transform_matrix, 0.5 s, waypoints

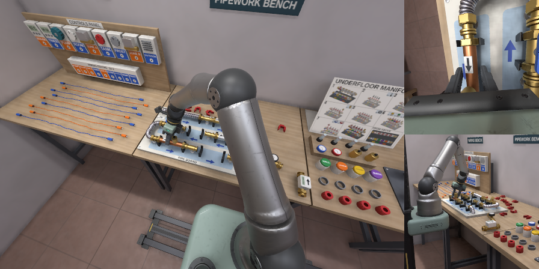R 377 451 63, -31 22 -93, 95 0 -31, 35. Base. Camera 3 170 708, 57 16 -81, 27 -96 0
matrix: 0.070 0.950 -0.306 0.377 0.976 -0.002 0.216 0.451 0.205 -0.314 -0.927 0.063; gripper: 0.035
base: 0.000 0.000 0.000

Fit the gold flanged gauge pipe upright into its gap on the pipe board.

matrix: 0.070 0.950 -0.305 0.380 0.976 -0.002 0.217 0.448 0.205 -0.313 -0.927 0.104
